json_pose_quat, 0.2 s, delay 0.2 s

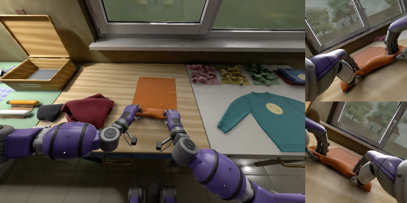R 429 -70 803, 50 16 -85, 87 -7 49, 14, tips 15 31 125, 21 61 125, 4 58 126, -13 61 122. L 452 72 802, 44 -28 -85, -86 15 -49, 16, tips 16 -30 124, 21 -61 126, 4 -61 125, -13 -62 122. Base. Head 0 53. Camera 165 0 1293, 61 0 -79, 0 -100 0
{"right": {"position": [0.429, -0.070, 0.803], "rotation": [0.122, 0.691, 0.670, 0.242], "gripper": 0.014, "thumb": [0.015, 0.031, 0.125], "index": [0.021, 0.061, 0.125], "middle": [0.004, 0.058, 0.126], "ring": [-0.013, 0.061, 0.122]}, "left": {"position": [0.452, 0.072, 0.802], "rotation": [0.087, -0.601, 0.752, -0.256], "gripper": 0.016, "thumb": [0.016, -0.030, 0.124], "index": [0.021, -0.061, 0.126], "middle": [0.004, -0.061, 0.125], "ring": [-0.013, -0.062, 0.122]}, "base": [0.000, 0.000, 0.000], "head": [0.000, 0.919]}

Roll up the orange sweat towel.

{"right": {"position": [0.432, -0.071, 0.801], "gripper": 0.000, "thumb": [0.015, 0.040, 0.125], "index": [0.021, 0.052, 0.126], "middle": [0.004, 0.048, 0.125], "ring": [-0.013, 0.052, 0.122]}, "left": {"position": [0.455, 0.072, 0.800], "rotation": [0.087, -0.601, 0.753, -0.255], "gripper": 0.000, "thumb": [0.015, -0.037, 0.125], "index": [0.021, -0.051, 0.125], "middle": [0.004, -0.053, 0.125], "ring": [-0.013, -0.053, 0.122]}}
